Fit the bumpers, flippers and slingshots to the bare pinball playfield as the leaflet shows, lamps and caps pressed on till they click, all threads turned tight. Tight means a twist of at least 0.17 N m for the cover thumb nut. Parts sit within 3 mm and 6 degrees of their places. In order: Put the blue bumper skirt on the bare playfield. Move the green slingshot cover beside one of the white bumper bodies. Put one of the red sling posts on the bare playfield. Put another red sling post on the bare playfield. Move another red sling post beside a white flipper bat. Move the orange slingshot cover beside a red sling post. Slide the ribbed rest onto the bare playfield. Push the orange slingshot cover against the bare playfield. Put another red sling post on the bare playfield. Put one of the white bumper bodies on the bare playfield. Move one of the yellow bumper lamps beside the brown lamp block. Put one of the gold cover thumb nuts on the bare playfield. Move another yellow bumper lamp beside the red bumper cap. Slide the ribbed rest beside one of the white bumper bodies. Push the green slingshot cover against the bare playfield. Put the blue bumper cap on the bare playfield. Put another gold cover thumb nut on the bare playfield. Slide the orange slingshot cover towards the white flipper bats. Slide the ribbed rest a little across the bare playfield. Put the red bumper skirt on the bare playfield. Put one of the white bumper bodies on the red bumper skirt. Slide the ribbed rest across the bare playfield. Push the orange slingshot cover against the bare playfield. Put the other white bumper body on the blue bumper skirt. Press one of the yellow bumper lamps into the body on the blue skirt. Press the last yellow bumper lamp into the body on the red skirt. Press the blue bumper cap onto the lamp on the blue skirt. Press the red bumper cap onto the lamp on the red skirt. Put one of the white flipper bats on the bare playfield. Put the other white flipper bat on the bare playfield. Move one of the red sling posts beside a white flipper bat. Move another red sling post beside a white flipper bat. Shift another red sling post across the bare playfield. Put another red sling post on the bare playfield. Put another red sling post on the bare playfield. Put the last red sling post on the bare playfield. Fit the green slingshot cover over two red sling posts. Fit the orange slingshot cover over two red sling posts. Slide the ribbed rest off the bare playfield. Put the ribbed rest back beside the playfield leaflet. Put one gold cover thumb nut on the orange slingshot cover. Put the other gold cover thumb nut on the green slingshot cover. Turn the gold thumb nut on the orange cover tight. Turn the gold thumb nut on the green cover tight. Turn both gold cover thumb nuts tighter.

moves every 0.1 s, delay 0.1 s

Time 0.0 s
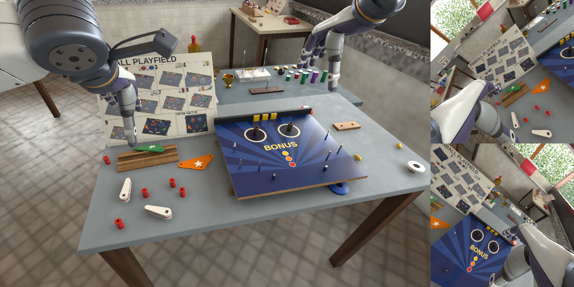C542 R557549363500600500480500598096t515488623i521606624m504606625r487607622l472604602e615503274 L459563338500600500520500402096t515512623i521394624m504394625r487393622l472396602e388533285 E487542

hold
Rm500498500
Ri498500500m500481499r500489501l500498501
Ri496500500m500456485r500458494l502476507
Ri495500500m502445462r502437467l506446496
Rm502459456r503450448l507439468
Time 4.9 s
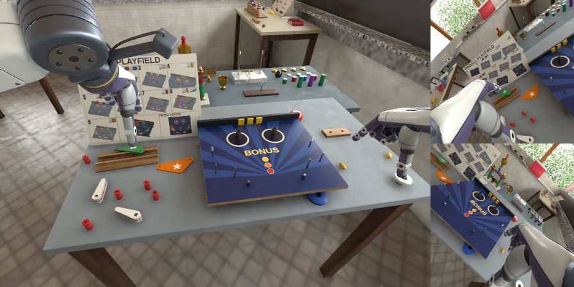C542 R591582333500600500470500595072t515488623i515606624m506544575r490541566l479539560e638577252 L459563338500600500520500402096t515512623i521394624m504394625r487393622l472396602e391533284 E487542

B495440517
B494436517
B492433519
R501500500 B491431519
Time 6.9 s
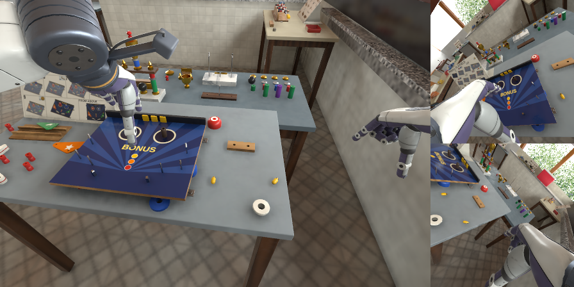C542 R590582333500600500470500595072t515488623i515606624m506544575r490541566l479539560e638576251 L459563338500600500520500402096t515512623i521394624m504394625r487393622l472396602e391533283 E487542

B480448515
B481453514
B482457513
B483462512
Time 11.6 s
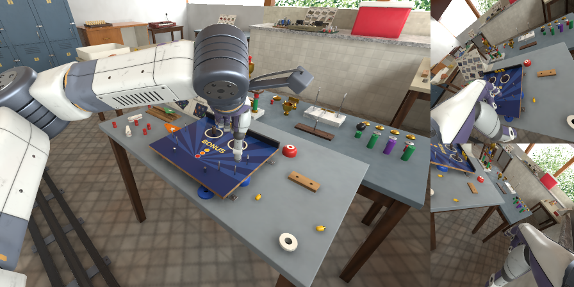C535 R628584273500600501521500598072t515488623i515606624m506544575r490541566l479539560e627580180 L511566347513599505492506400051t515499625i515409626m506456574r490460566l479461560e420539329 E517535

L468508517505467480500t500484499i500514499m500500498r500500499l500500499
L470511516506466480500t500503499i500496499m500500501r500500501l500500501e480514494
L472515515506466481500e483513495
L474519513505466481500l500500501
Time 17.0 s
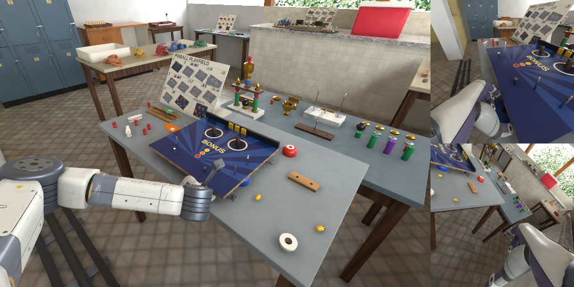C535 R628584273500600500521500598072t515488623i515606624m506544575r490541566l479539560e627580180 L490632368540581543573500432034t517488624i516421625m506456565r490459558l479459552e410576324 E517535

L485502484e486498493
L488501487
L492495492i500509499m500499499r500498499l500499499
L497485496
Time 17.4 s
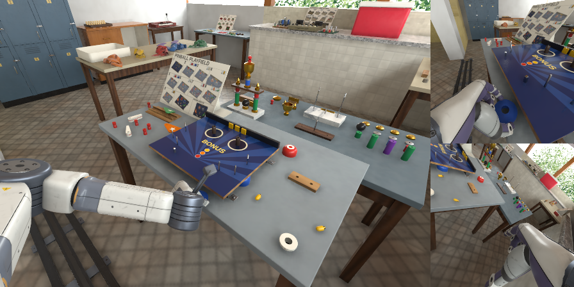C535 R628584273500600500521500598072t515488623i515606624m506544575r490541566l479539560e627580180 L486632364540581543573500432035t516488624i515421625m506455563r490458556l478459551e406575322 E517535

L499468500
L501455502t500491499i500508499e496480502
L504448508e501475505
L510450516500501500500i501508499e505476507
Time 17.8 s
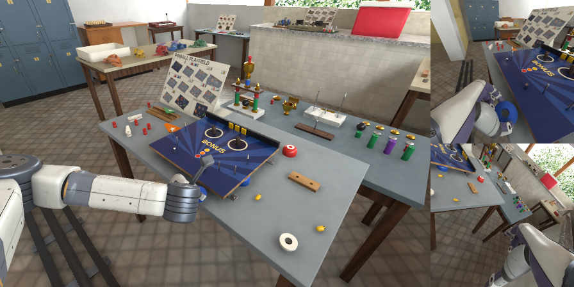C535 R628584273500600500521500598072t515488623i515606624m506544575r490541566l479539560e628580180 L486619364540581543573500432030t515484624i515425625m506454563r490457555l478458550e404569323 E517535

L518464530500503500500t501491499e514483510
L525479541500506500500e518490511
L528492548500507500500e523496512
L529497549500507500500e525498512
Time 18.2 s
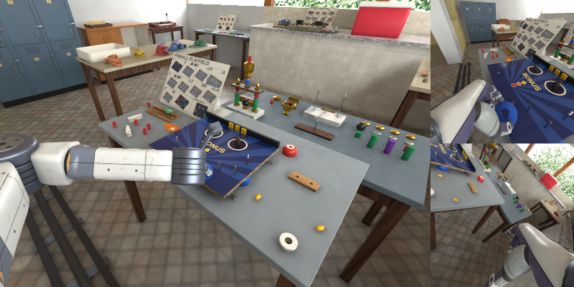C535 R628584273500600500521500598072t515488623i515606624m506544575r490541566l479539560e627580180 L495606378543581540569500427030t515484624i515426625m506454563r490457555l478458550e411564327 E517535

L529500549501507500500e527498512
L530500550501507500500
L530499551501506500500
L530500550500506500500
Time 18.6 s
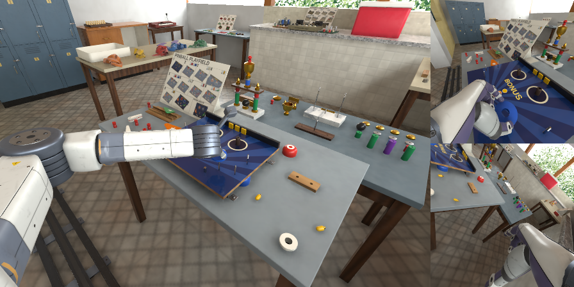C535 R628584273500600500521500598072t515488623i515606624m506544575r490541566l479539560e628580180 L506606395546581537563500422030t515484624i515426625m506454563r490457555l478458550e423564332 E517535

L530501550500506500500e538500509
L529501549501506499500e541499508
L528504548501506499500e544502506
L525509542501505500500e544506503
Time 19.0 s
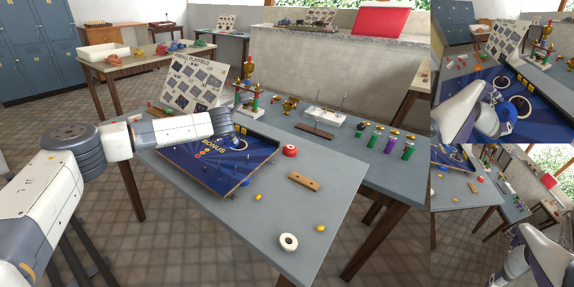C535 R628584273500600500521500598072t515488623i515606624m506544575r490541566l479539560e628580180 L518606414549581532556499417030t515484624i515426625m506454563r490457555l478458550e439564335 E517535

L516515528501503500500t502491499i500507499e532508501
L507517512
L500512503
L499505500
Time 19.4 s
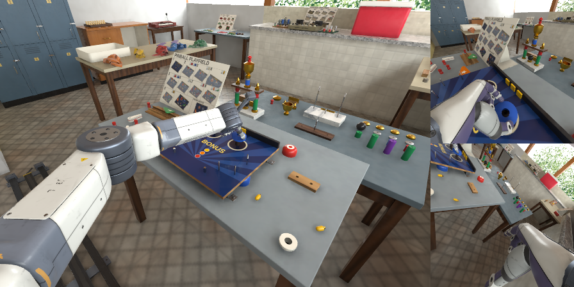C535 R628584273500600500521500598072t515488623i515606624m506544575r490541566l479539560e627580180 L523611423550581531553500415030t516485624i515426625m506454563r490457555l478458550e448566335 E517535

hold
hold
hold
hold
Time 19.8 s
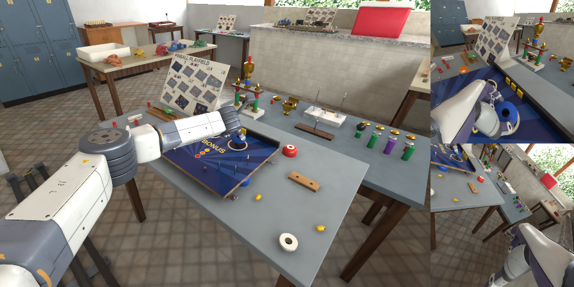C535 R628584273500600500521500598072t515488623i515606624m506544575r490541566l479539560e627580180 L523611423550581531553500415030t516485624i515426625m506454563r490457555l478458550e448567335 E517535

L499500503499500499500
L499500505497500499500
L499499507496500498500
L499499507497500498500
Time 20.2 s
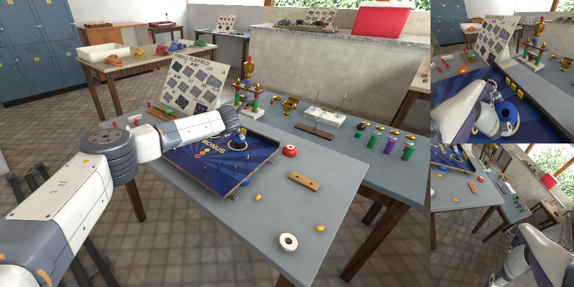C535 R628584273500600500521500598072t515488623i515606624m506544575r490541566l479539560e627580180 L523611425551581529553496415030t516485624i515426625m506454563r490457555l478458550e449567335 E517535

hold
hold
hold
L500501501499500499500
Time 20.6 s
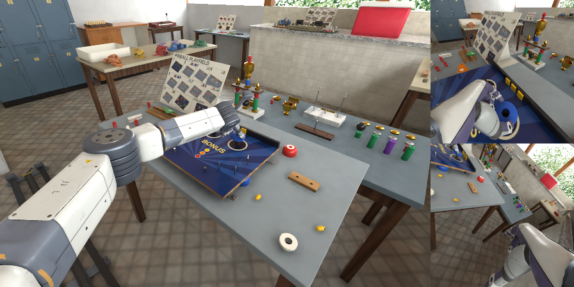C535 R628584273500600500521500598072t515488623i515606624m506544575r490541566l479539560e628580180 L523611426552581528553495415030t516485624i515426625m506454563r490457555l478458550e450567335 E517535

L499501501499500498500
L499503501499500498500
L499505500
L500508500t499491499
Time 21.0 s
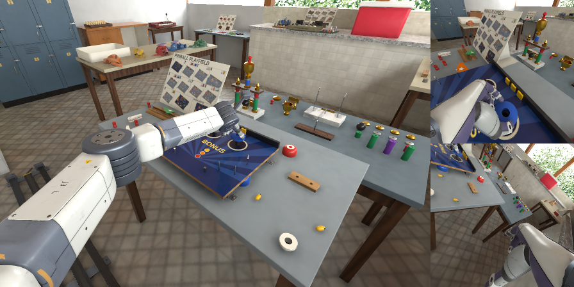C535 R628584273500600500521500598072t515488623i515606624m506544575r490541566l479539560e627580180 L523612426554580527552493415030t517485624i515426625m506454563r490457555l478458550e450567335 E517535

L500510501
L500512501
L499512501
L499516501
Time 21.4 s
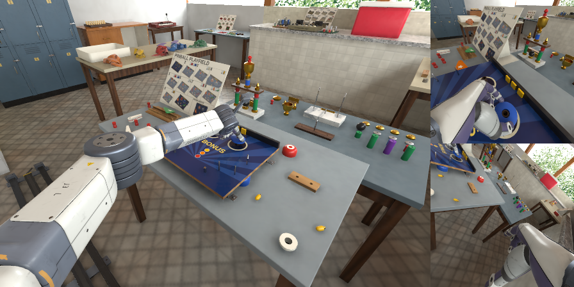C535 R628584273500600500521500598072t515488623i515606624m506544575r490541566l479539560e627580180 L523615426554580527553493415030t515486624i515427625m506454563r490457555l478458550e450569335 E517535

L500514501
L500511501
L500507500
hold
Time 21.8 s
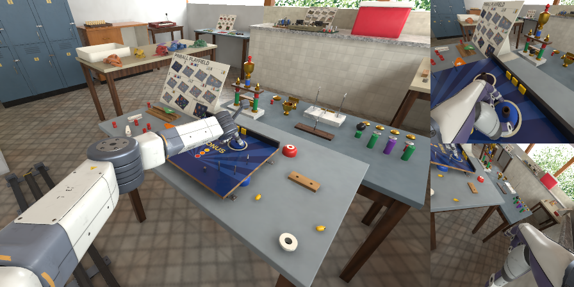C535 R628584273500600500521500598072t515488623i515606624m506544575r490541566l479539560e628580180 L523620426554580527553493415030t516486624i515427625m506454563r490457555l478458550e451572334 E517535

L500505501
hold
hold
Lt499491499i501504499m500501501r500500501l501501501
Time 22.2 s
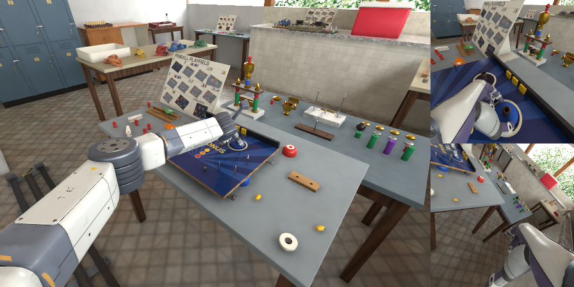C535 R628584273500600500521500598072t515488623i515606624m506544575r490541566l479539560e628580180 L523620426555580527552492415030t517486624i515427625m506454563r490457556l478458551e451572334 E517535

Lt499498500i501497501m500501505r500502504l500500503
Lt498506500i500488501m500502508r500502507l501502506
Lt499508500i500486500m500500506r500502508
Lt498509500i499486500m500500506l500501503
Lt498508500i499489499m500500505r500501503l500500502
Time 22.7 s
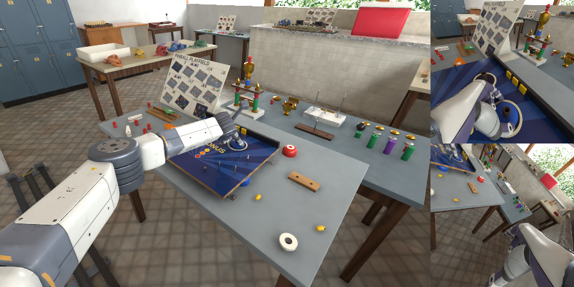C535 R628584273500600500521500598072t515488623i515606624m506544575r490541566l479539560e628580180 L523620427554580527552493415040t516491624i516417625m506456570r490459563l479460556e451572334 E517535

Li499491500r500500502
Lt499500500i499493499l500500502
Lt500498500r500500501
Li498496499l500501501
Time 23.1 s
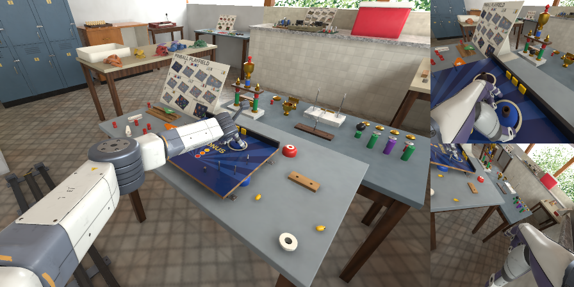C535 R628584273500600500521500598072t515488623i515606624m506544575r490541566l479539560e627580180 L523620427554580527552493415047t514495624i516411625m506456575r490460566l478460559e451572334 E517535

L500500500
L500494500i498497500
L499482501l501500501
L500467500i500503500e497481504
L500463499i501504500
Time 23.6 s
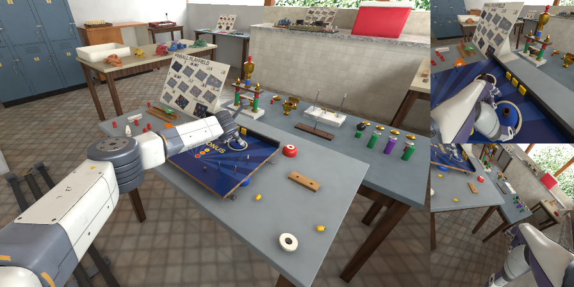C535 R628584273500600500521500598072t515488623i515606624m506544575r490541566l479539560e628580179 L523614426554580527553493415048t515495624i514408625m506456575r490460566l479461560e450569334 E517535

L501470499i501504500
L500484500
hold
hold
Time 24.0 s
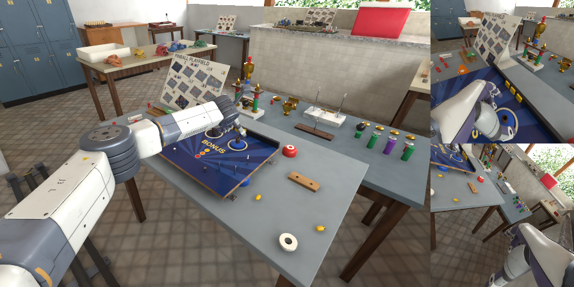C535 R628584273500600500521500598072t515488623i515606624m506544575r490541566l479539560e627580180 L523606426554580527553493415046t515495624i515412625m506456575r490460566l479461560e449564335 E517535

L500500500
hold
L500499500
L500494500
L500486500
L499472498
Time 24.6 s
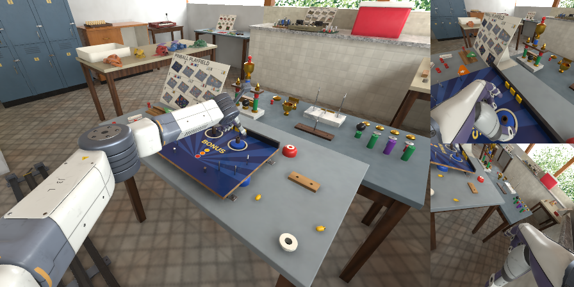C535 R628584273500600500521500598072t515488623i515606624m506544575r490541566l479539560e627580180 L523605426554580527553493415046t515495624i515412625m506456575r490460566l479461560e449563335 E517535

L496464495
L487467486e475482500
L479478477
L478490478
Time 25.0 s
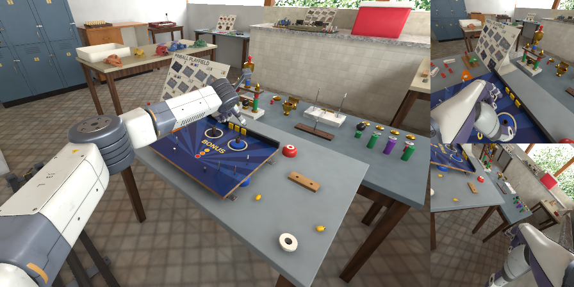C535 R628584273500600500521500598072t515488623i515606624m506544575r490541566l479539560e627580180 L519592423554580527553493415046t515495624i515412625m506456575r490460566l479461560e440557335 E517535

L484497484
L493500492
L498501497
hold
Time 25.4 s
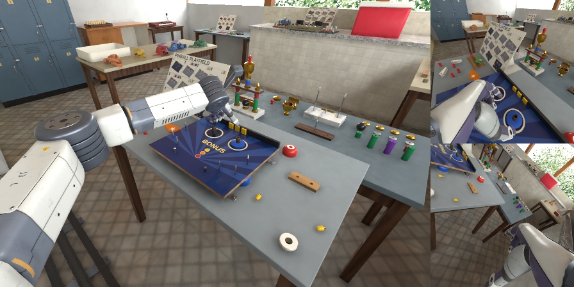C535 R628584273500600500521500598072t515488623i515606624m506544575r490541566l479539560e627580180 L514591417554580527553493415046t515495624i515412625m506456575r490460566l479461560e434557334 E517535

hold
hold
hold
L501502499499501500500
L501504497498502499500
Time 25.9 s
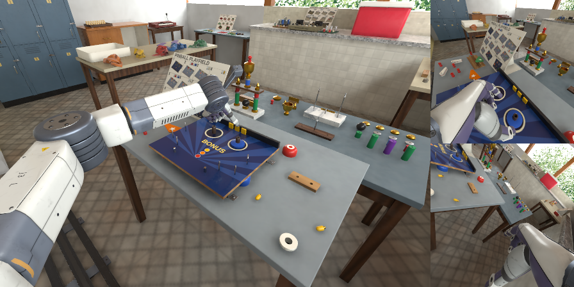C535 R628584273500600500521500598072t515488623i515606624m506544575r490541566l479539560e627580180 L514591417554580526552493415046t515495624i515412625m506456575r490460566l479461560e434557334 E517535

L501506494497502499500e497508499
L501508491497503498500e495513499
L502511489496504498500e494516498
L502513488495505497500e492518497
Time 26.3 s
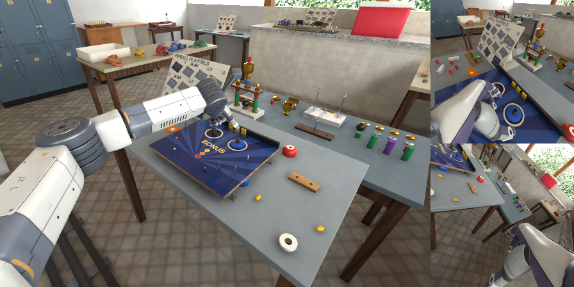C535 R628585273500600500521500598072t515488623i515606624m506544575r490541566l479539560e627580180 L515594414557580521549488414046t515495624i515412625m506456575r490460566l479461560e432562334 E517535

L501513485494506496500e492521497
L498513484494507495500e488524495
L495511483494507495500e486525493
L493511482494508494500e485528491
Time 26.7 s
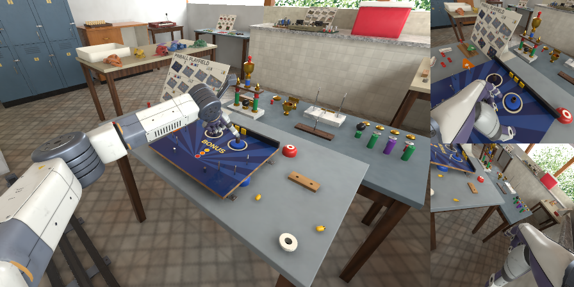C535 R628584273500600500521500598072t515488623i515606624m506544575r490541566l479539560e628580180 L514599406563577507539477411046t515495624i515412625m506456575r490460566l479461560e428570332 E517535

L489510481494508494500e483529489
L485508482496508494500e481531486
L479506483497508494500e480532484
L474504484498507494500e479532481
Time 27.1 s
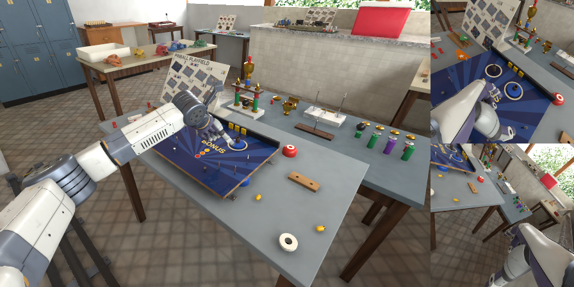C535 R628584273500600500521500598072t515488623i515606624m506544575r490541566l479539560e627580180 L508602399570572496527469409046t515495624i515412625m506456575r490460566l479461560e421582327 E517535

L467504484499507494500e477531478
L461503483500507495500e475530475
L455503482501506496500e473528472
L450502481502506498500e472526469
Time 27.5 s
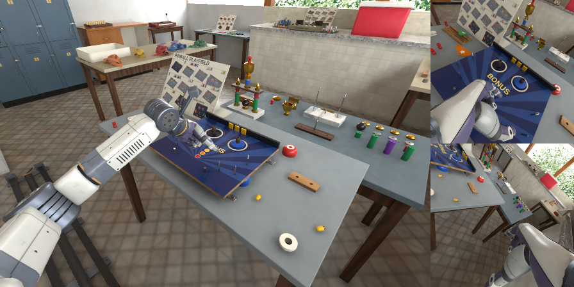C535 R628584273500600500521500598072t515488623i515606624m506544575r490541566l479539560e627580180 L492603392573567491517468407046t515495624i515412625m506456575r490460566l479461560e411594318 E517535

L445502479503506499500e471523467
L442502477504506501500e471519465
L440501474505506504500e470515463
L440499472506507506500e471510463
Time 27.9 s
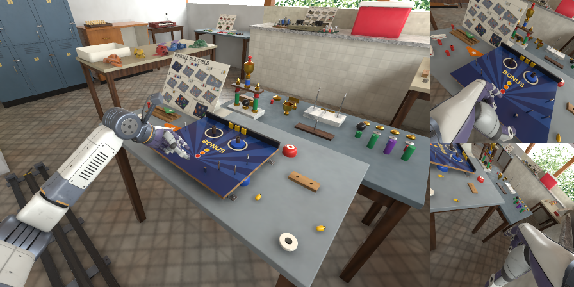C535 R628584273500600501521500598072t515488623i515606624m506544575r490541566l479539560e627580180 L472603384572569489511474404046t515495624i515412625m506456575r490460566l479461560e399602304 E517535

L441497469506507507500e471506463
L443494468507508509500e472502463
L446491466507508511500e473497464
L450488466508509513500e474493466
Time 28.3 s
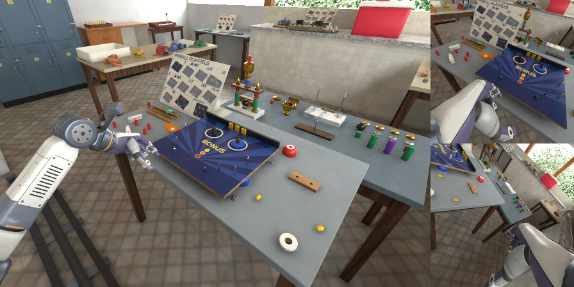C535 R628584273500600501521500598072t515488623i515606624m506544575r490541566l479539560e627580180 L449602372562578490504484401046t515495624i515412625m506456575r490460566l479461560e387603289 E517535

L456487466508509514500
L462486467507510515500
L467484468507511515500e480485475
L472483470507511515500e481483477
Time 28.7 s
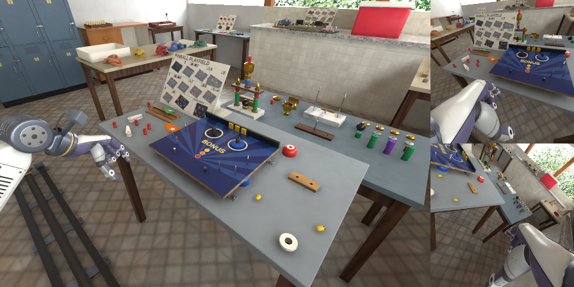C535 R628584273500600500521500598072t515488623i515606624m506544575r490541566l479539560e627580180 L432596360545589493493495400046t515495624i515412625m506456575r490460566l479461560e378599278 E517535

L476484471506511516500e483482479
L481484473505511516500e485482483
L485485476504511515500e487482486
L488486478504511514500e489483488
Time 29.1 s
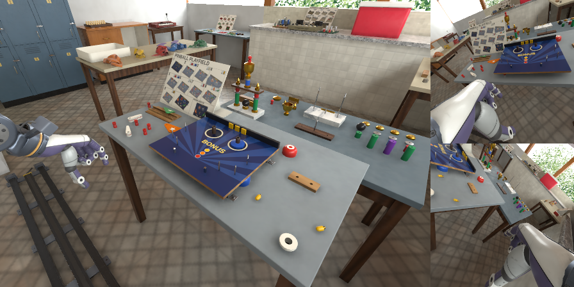C535 R628584273500600500521500598072t515488623i515606624m506544575r490541566l479539560e627580180 L422590348522598496477501403046t515495624i515412625m506456575r490460566l479461560e372593270 E517535

L491487481504510513500e490484489
L493489483503509511500e492485491
L495491486502508510500e493487493
L497492488502507508500e495489494
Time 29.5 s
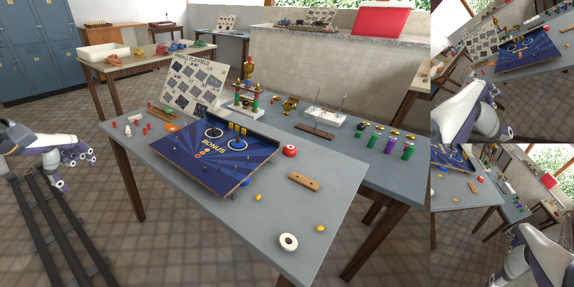C535 R628584273500600500521500598072t515488623i515606624m506544575r490541566l479539560e627580180 L419585342507600499466501406046t515495624i515412625m506456575r490460566l479461560e369587267 E517535

L498494491501506507500e496491497
L499495493501504505500e497493497
L499497496500503503500
L500499498500501502500
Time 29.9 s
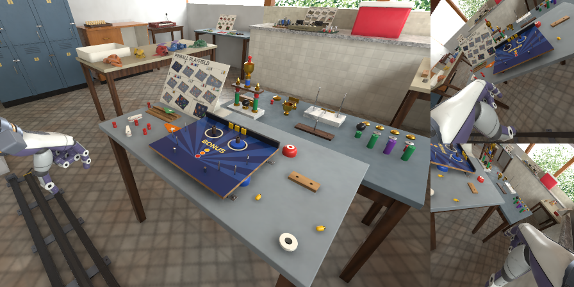C535 R628584273500600500521500598072t515488623i515606624m506544575r490541566l479539560e627580180 L419584339501600500461500408046t515495624i515412625m506456575r490460566l479461560e368584265 E517535

L500500500
hold
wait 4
R500500501
R500501503501499500500
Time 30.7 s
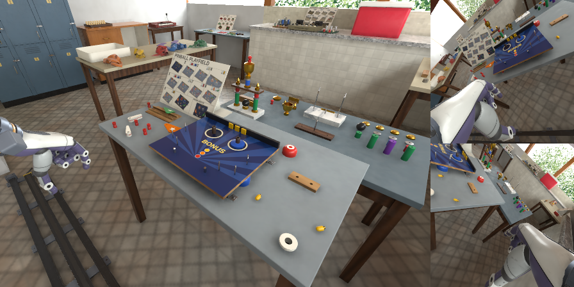C535 R628584273500600500521500598072t515488623i515606624m506544575r490541566l479539560e627580180 L419584339500600500461500408046t515495624i515412625m506456575r490460566l479461560e368584265 E517535

R500502505
R500503508502498501500e501505504
R500504510504498501500e499508505
R500505513505497501500e499509505
